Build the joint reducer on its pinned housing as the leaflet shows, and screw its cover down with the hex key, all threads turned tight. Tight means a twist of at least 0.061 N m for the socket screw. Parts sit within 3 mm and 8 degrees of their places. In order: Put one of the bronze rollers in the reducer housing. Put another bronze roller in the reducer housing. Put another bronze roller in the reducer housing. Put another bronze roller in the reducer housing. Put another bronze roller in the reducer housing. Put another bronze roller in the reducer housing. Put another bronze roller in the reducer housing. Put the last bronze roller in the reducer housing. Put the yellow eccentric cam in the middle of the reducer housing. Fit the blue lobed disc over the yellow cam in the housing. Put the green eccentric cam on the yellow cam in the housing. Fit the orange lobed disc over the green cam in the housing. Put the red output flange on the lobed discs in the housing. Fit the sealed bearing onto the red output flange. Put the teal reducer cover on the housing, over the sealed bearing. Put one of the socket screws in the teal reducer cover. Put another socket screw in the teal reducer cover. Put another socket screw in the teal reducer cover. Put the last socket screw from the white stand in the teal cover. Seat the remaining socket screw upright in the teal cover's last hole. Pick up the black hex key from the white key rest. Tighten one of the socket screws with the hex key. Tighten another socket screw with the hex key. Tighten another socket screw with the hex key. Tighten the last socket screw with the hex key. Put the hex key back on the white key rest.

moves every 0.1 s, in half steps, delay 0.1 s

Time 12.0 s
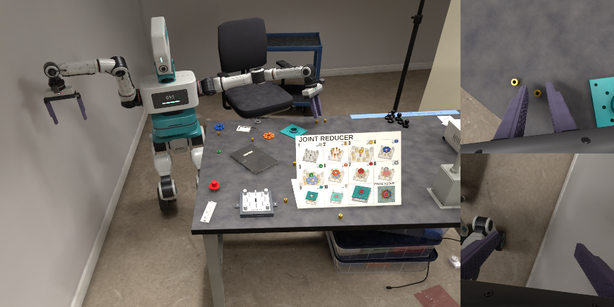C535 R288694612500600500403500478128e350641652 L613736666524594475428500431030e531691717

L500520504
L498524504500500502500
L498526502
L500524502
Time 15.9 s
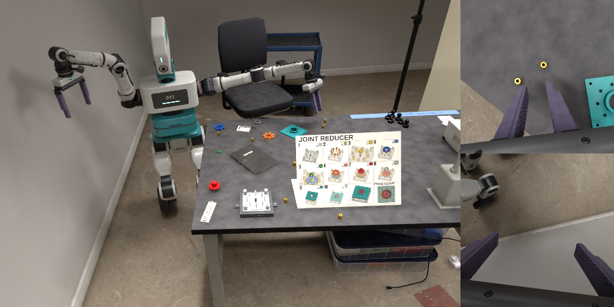C535 R311672598500600500466500406128e346639654 L612729667523594475428500431030e530687712

B500500499
B498500490
B495500473
R496500502 L498498498 B493500456
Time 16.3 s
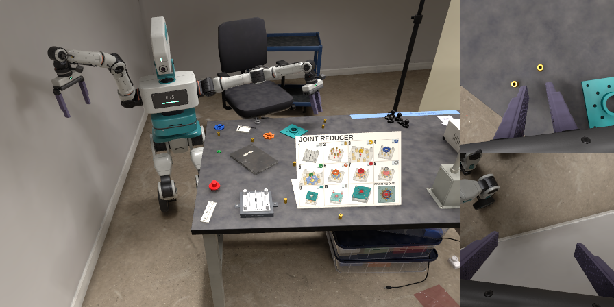C535 R306672602500600500462500407128e344639657 L610729660522594474425499433030e529687708

L498496496 B491500445
L500498496 B490501440
B491501443
B493500454
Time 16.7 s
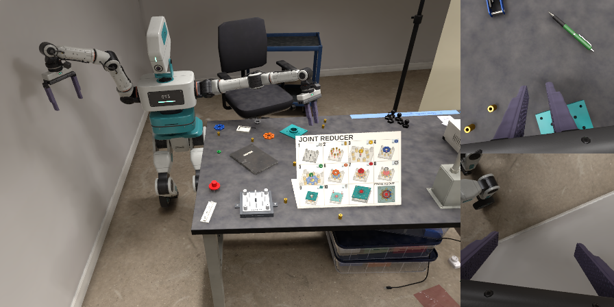C535 R286672624500600500447500415128e333639671 L595729626518594471415500447030e524687687

B495500469
L502502502 B497500487
R504500498500500502500 L504502506500500500500 B493500498
B481500500
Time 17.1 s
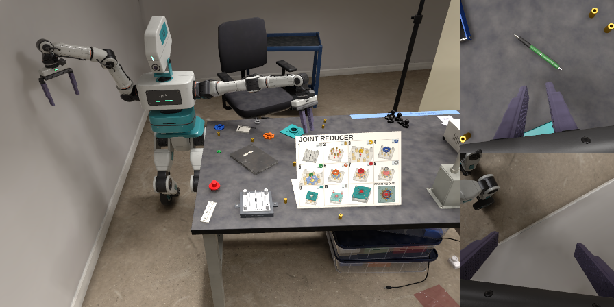C535 R281673631500600500442500419128e331639677 L590729618516594470412500452030e522687682

B467500497
B455500496
B447500495
R500498502 L500500500 B442501494
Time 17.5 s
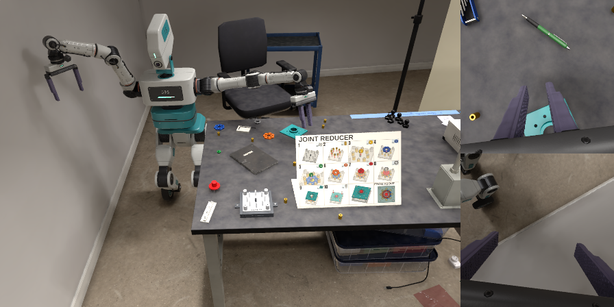C535 R281673651500600500441500419128e331639696 L590729634516594470412500453030e523687700

B440501494
B441500494
B446500495
B454500495
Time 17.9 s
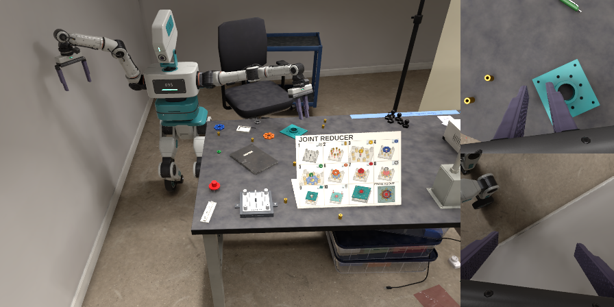C535 R281672680500600500440500420128e332639723 L589729657515594469411500455030e524687723

B465500496
B477500498
B490500500
B497500509
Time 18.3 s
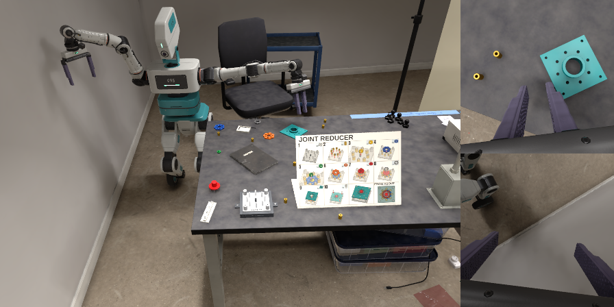C535 R281672692500600500439500421128e333639735 L590729667515594469410500456030e524687734

B497500525
R502500500 L502500504 B492500542
R504498502 L505500508 B489500554
B488499558
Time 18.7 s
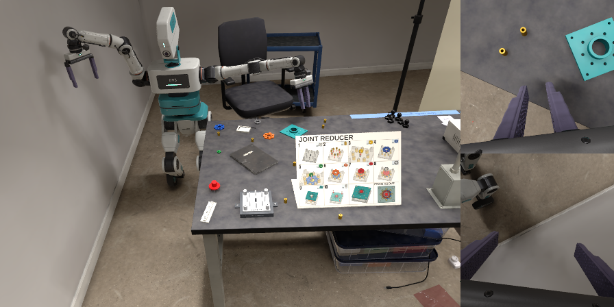C535 R293672682500600500449500414128e339639730 L602729693519594472416500445030e529687752

B488499555
B490500544
B494500527
L500500496 B500500512
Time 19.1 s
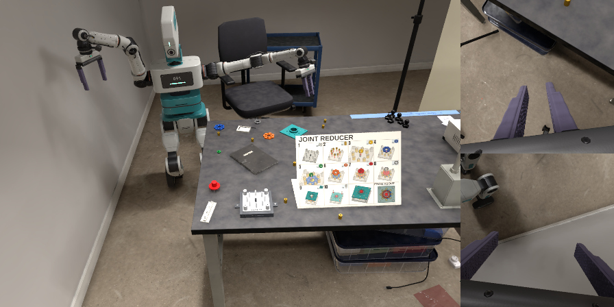C535 R308672673499600500461500408128e346639727 L612729726522594474424499435030e532687774

R496502498 L497500492 B511500513
L498500496 B524501528
L502504502 B536501546
R506500496 B544502557
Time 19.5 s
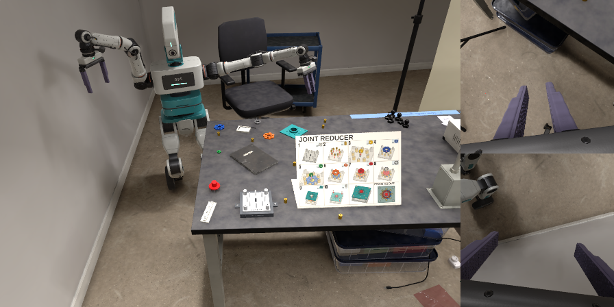C535 R319672657500600500469500405128e354639714 L618729735524594476430500428030e535687777

B546503560
L500500500 B544503556
B536502547
L500500500 B524501532
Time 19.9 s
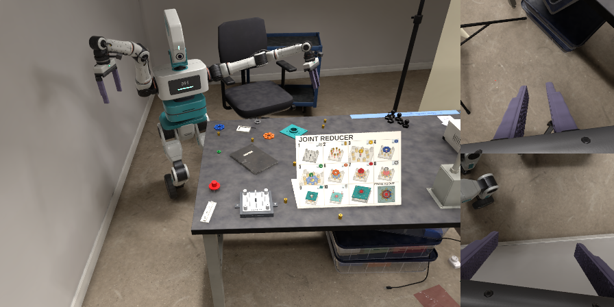C535 R348673626499600500485500401128e372639689 L630729755528594481443500418030e540687782

B510500513
R494498504 L498498498 B504500494
L498496498 B508500476
R498502498 L500498494 B517499459
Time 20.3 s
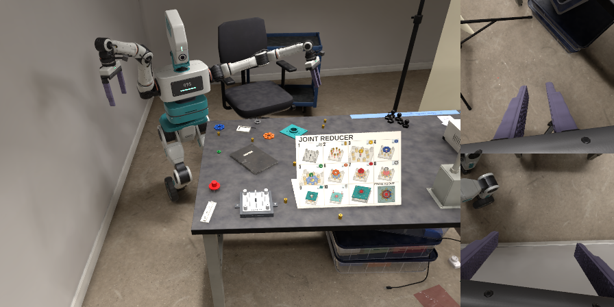C535 R348672624500600500485500401128e373639686 L631729750528594480443499418030e542687777

B524498446
R498502498 L500500494 B528498439
B529499436
B527499438
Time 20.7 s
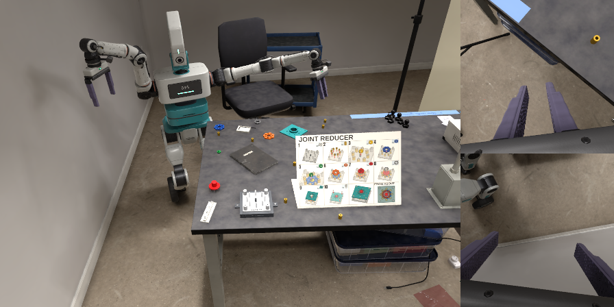C535 R328672625500600500467500406128e364638682 L629729697524594476429500430030e547687740

R500500500 B524499445
B518499458
B511499474
R502498502 L502500506 B504500490
